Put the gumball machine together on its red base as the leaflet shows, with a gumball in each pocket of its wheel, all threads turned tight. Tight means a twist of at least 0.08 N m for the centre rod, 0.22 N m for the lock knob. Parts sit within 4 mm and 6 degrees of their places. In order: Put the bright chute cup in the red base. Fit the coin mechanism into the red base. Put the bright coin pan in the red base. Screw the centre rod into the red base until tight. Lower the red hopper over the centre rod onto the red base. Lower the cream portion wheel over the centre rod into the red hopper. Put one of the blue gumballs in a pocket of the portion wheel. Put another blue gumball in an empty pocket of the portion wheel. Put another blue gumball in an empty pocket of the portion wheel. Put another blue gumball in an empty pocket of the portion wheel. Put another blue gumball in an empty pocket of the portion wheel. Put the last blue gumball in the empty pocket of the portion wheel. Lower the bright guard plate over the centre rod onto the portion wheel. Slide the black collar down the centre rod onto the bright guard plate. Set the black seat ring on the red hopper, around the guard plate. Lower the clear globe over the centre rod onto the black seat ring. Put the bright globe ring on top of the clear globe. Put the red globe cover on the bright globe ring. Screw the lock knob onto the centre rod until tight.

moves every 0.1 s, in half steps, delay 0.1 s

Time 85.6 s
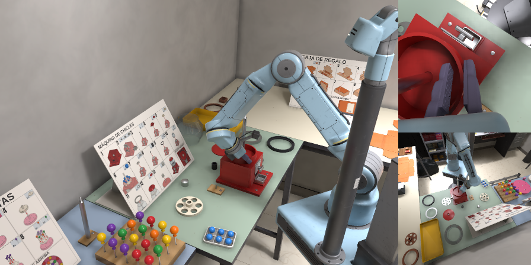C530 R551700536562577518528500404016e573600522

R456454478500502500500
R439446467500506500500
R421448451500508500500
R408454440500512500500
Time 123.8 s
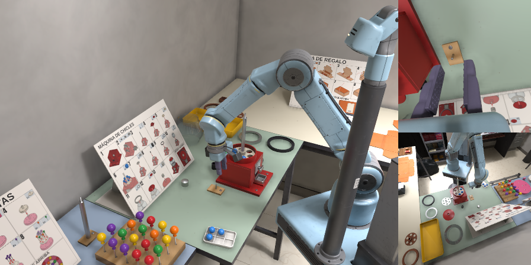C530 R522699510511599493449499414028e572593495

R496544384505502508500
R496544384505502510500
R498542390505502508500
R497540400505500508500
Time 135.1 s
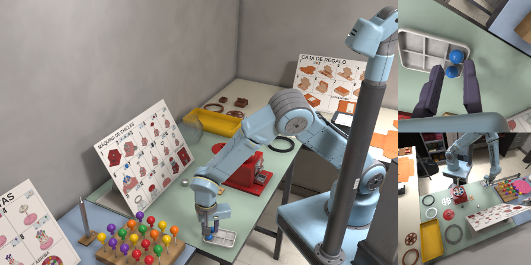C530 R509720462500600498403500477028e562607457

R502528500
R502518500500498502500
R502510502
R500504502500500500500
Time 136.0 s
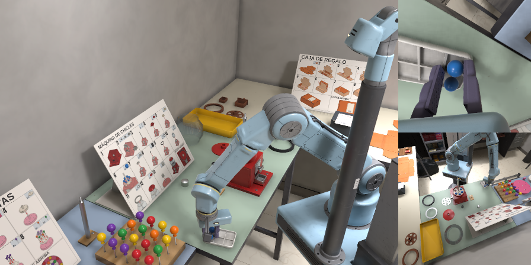C530 R510726462500600498403499477028e559610457

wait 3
R500500500500500500497
hold
hold
R500488500
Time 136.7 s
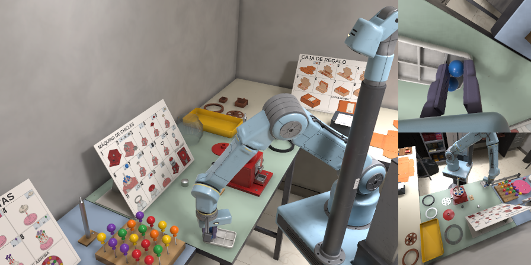C530 R510726462500600498403499477020e559610457

R500476500
R500472500
R500476500
R500486500
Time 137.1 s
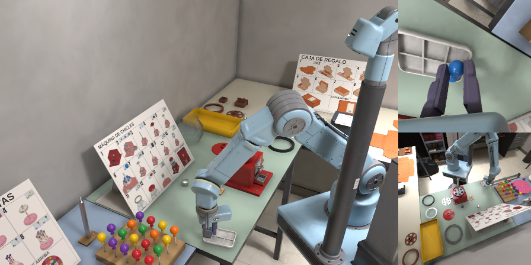C530 R510721462500600498403499477020e561608457

hold
hold
R511490513500506500500
R523482532498514500500
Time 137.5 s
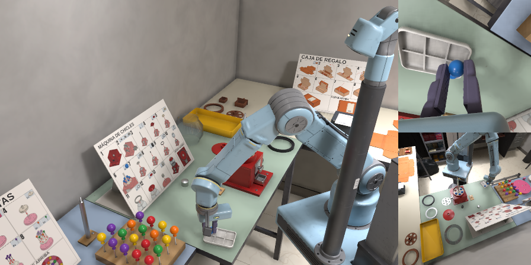C530 R510720462500600498403499477020e562607457

R537470553494524499500
R546462568494530499500
R555454579494534499500
R562452585492538499500e547450550
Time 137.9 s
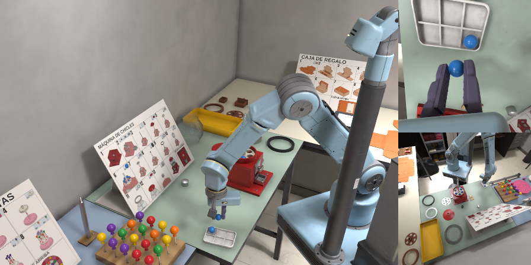C530 R519713475500600495400499496020e567599464

R562452589492538501500
R562452587492538501500
R560450587492538501500
R560450587492538503500
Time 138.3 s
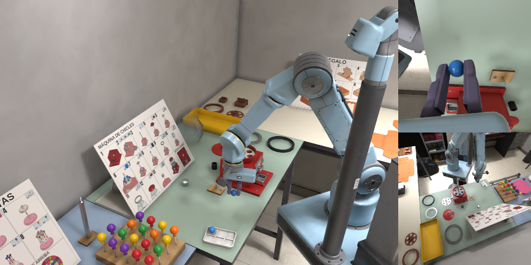C530 R533702494497599489403500526020e578589476

R560452587494538503500
R560452589494540503500
R558452587492538503500
R560450589492538503500
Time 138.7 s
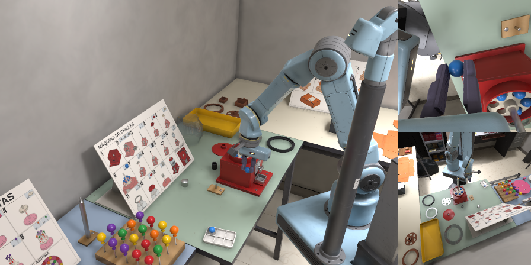C530 R546691514490598485415499553020e591581486

R558452589494538505500
R554454590496538504500
R550456594494538505500
R545462598494536505500
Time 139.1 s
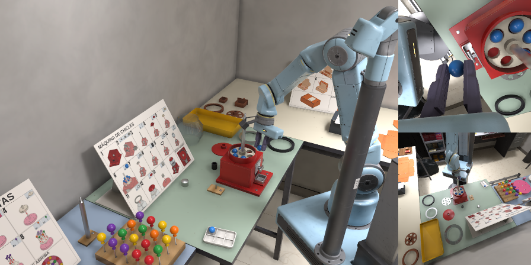C530 R558680534482597485434500575020e604577493

R526476608498528504500e475510532
R501496608498518502500e438526544
R468528595e413542556
R450556573500502500500e409552558
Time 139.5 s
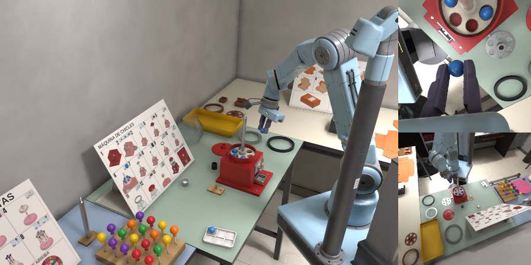C530 R562677557477596485449501586020e599579501

R448570525e427544535
R456570478502500502500e450528506
R474550454
R488528459
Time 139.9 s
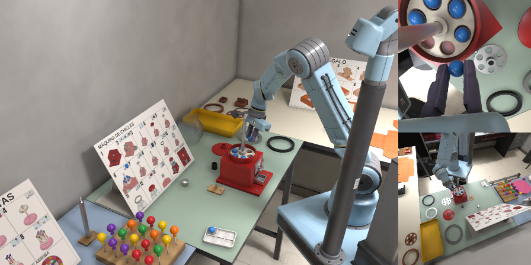C530 R552691560477596486449500586020e583588509

R498512474
hold
hold
hold
R500508498
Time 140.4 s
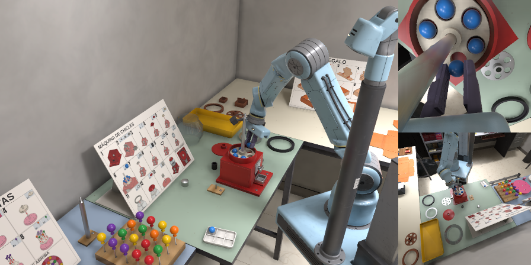C530 R551693555476596486449500586020e582588507

R500518498
R500520500
R500518500
R500516500
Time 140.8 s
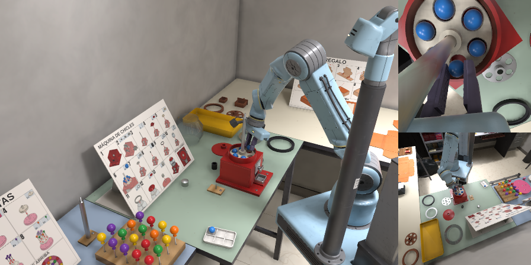C530 R551696555476596486449500586020e581589508

R498514500
R500508500
hold
hold
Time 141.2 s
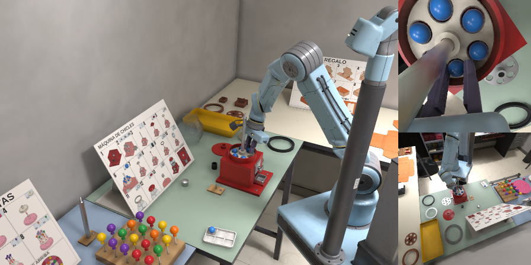C530 R551699555476596486449500586020e579591509

hold
R500500500500500500505
hold
hold
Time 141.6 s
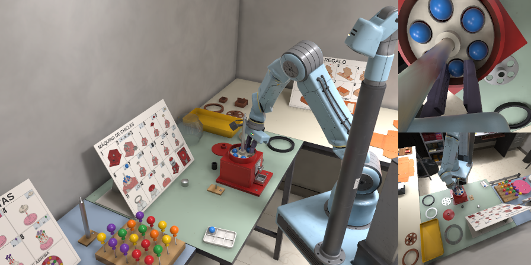C530 R551699555476596486449500586022e579591509

hold
hold
hold
R502488502
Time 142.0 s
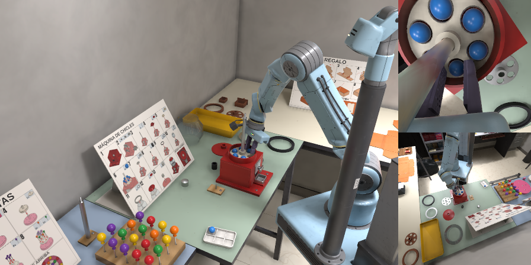C530 R551699555476596486449500586025e579591509

R505472510500500500503
R508456527
R514444541
R529430534
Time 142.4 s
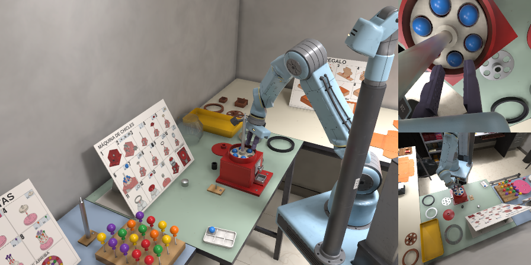C530 R552693558476596486449500586028e582589508

R545422506
R549428462
R543446422500498498500
R517478398502486496500
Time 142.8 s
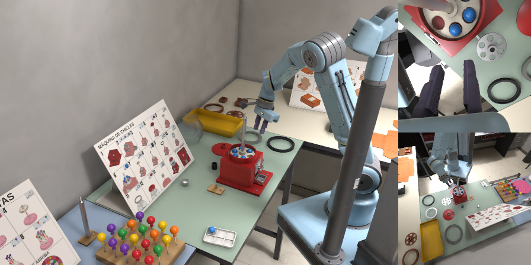C530 R560678559476596486449500586028e595581504

R488508391502474496500
R463530395503464494500
R451542402505460493500
R442550409505458493500
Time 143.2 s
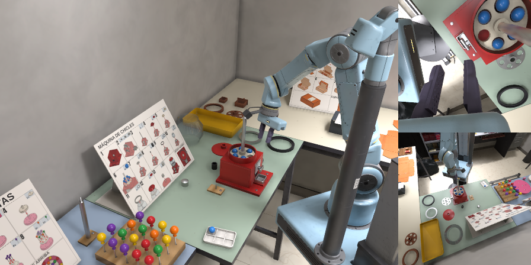C530 R559677536482597485435500576028e606576494

R438550411505458493500e439518469
R438550413506460495500e435522464
R438552413508458497500
R438552415508458497500
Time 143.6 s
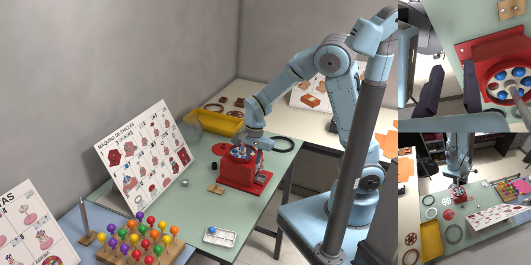C530 R546688516491598485415500552028e594580487

R436552415508460497500
R436552415508460497500
R436550415508458499500
R436552415508458499500
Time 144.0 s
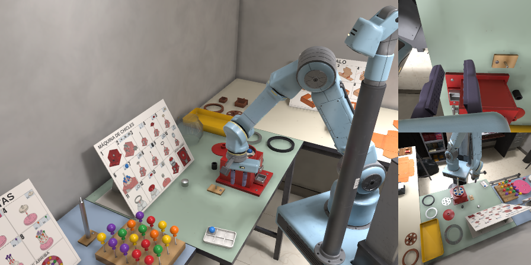C530 R532700497498599490403500523028e580587478

R439550417508460499500
R439548421508462501500
R446544430506466501500
R459534445504474502500
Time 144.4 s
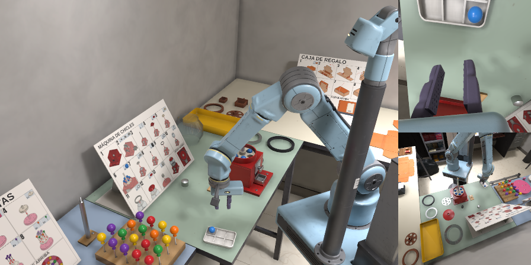C530 R518711479500600496400500492028e568598467

R471522464502482502500
R486510481502490502500
R495504494
hold
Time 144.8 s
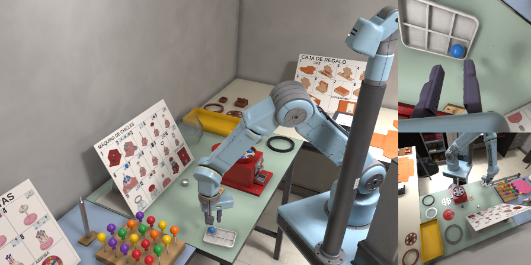C530 R512717470500600499403500477028e563604461

hold
hold
hold
R502512500
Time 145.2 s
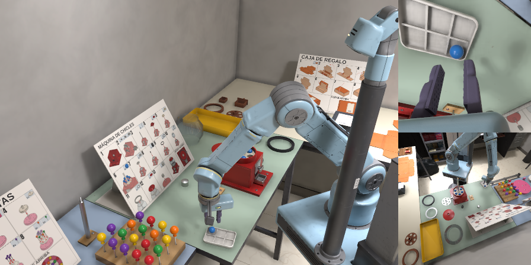C530 R512717470500600499403500477028e563604461

R502526498
R500534498
R502534500
R502526500
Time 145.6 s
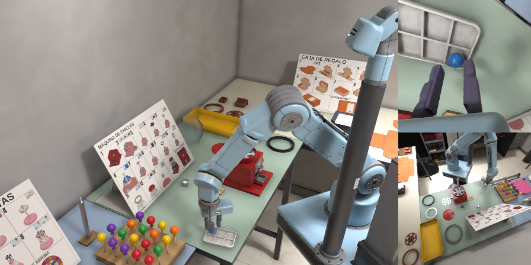C530 R512722470500600499403500477028e561606461

R504516500
R502508500
hold
hold
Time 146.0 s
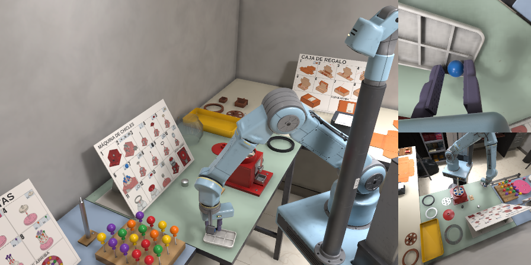C530 R512726470500600499403500477028e559608461

R500500500500500500491
hold
hold
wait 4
R500500500500500500495
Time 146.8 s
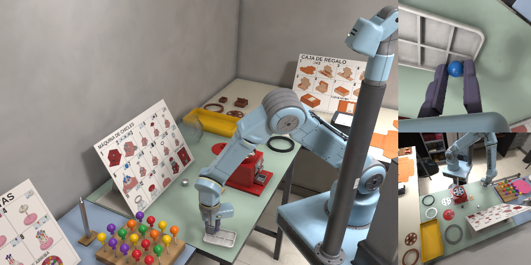C530 R512726470500600499403499477021e558608461

hold
hold
R500500502500500500508
hold
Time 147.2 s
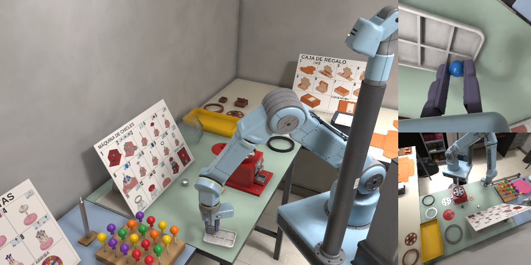C530 R512726470500600499403499477020e558608461

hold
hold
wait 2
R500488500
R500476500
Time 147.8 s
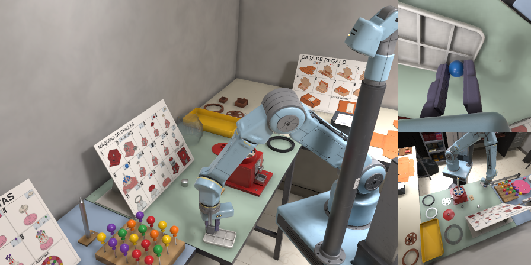C530 R512725470500600499403500477020e558608461

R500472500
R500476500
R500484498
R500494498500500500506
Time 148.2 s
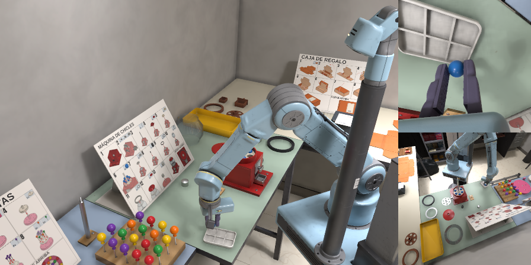C530 R512720470500600499403499477021e561605461

hold
hold
hold
hold
R515492513498510500500
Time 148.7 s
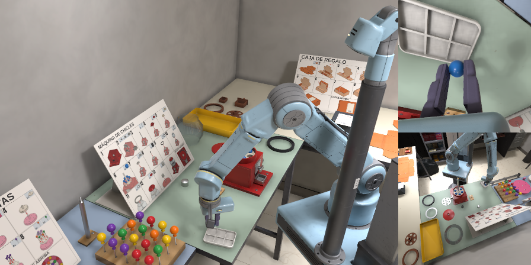C530 R512719470500600499403499477020e562605461

R531480527496524498500
R548466546496538498500
R563458559496548498500
R572454564494552501500
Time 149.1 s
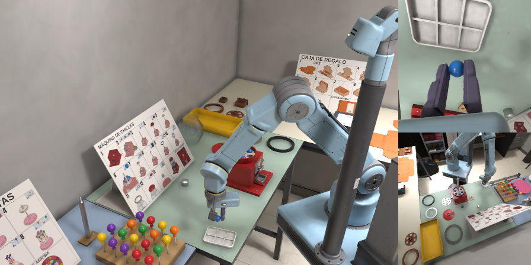C530 R519715476500600496400500494020e566600465

R572452566494554501500
R572452568494556501500
R572452568494556501500e565456530
R574450568494556503500e569458528
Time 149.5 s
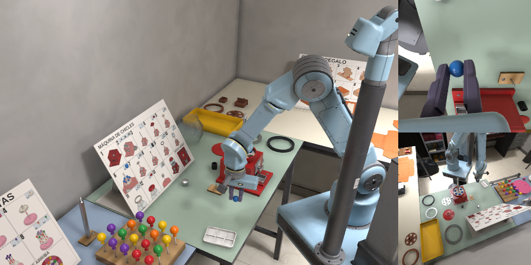C530 R534705490497600492406500535020e579588473

R574450568494556503500
R572452570496556502500
R570452570496556504500
R572450570496556504500
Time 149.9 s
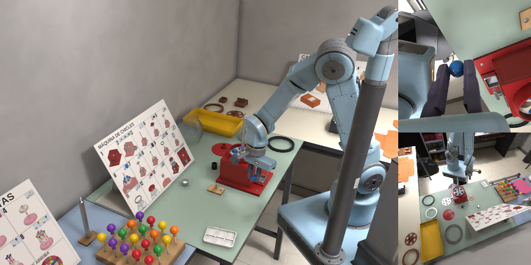C530 R551694505491599490429501571020e595579480

R570452570498556504500
R567456574498556504500
R563460581498556504500
R550470594500556504500
